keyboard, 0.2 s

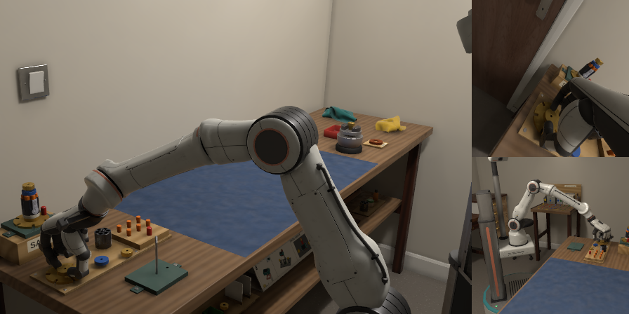R -374 692 1135, -2 100 2, -82 -3 57, 14, tips 24 40 154, 25 90 156, 9 61 95, -14 58 84, -31 58 76. Base. Camera 703, 1 33 95, 100 -3 0

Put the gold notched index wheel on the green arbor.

> r1 x14 index 1 0 0 middle 0 1 -2 ring 0 0 -1 little 0 1 -2
